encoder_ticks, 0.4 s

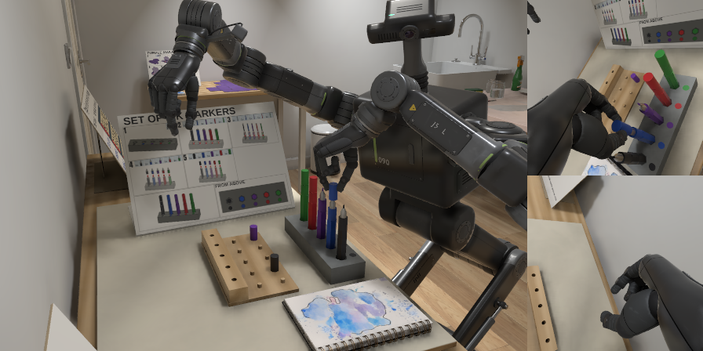R joints 129 23 -86 61 -84 79 -165, 649 -99 314, 0 0 -100, 89 45 0, 17, tips 15 25 124, 15 69 126, 6 44 74, -10 40 66, -21 39 60. L joints 102 45 -58 125 91 -83 29, 414 82 190, 0 -1 -100, -61 79 -1, 4, tips 15 -33 124, 16 -58 125, 7 -45 62, -10 -42 56, -22 -42 51. Torso joints 151. Base. Camera 1026 709 536, -54 -77 -35, -81 58 -2
3520,2307,1075,2744,1092,2942,168,17,15,25,124,15,69,126,6,44,74,-10,40,66,-21,39,60,3211,2560,1387,3470,3081,1108,2377,4,15,-33,124,16,-58,125,7,-45,62,-10,-42,56,-22,-42,51,151,0,0,2048

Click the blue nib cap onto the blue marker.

3520,2307,1075,2744,1092,2942,168,17,15,24,124,15,69,126,6,44,74,-10,40,66,-21,39,60,3196,2565,1381,3481,3066,1118,2377,0,19,-60,112,21,-32,112,7,-45,62,-11,-42,56,-21,-41,51,151,0,0,2048
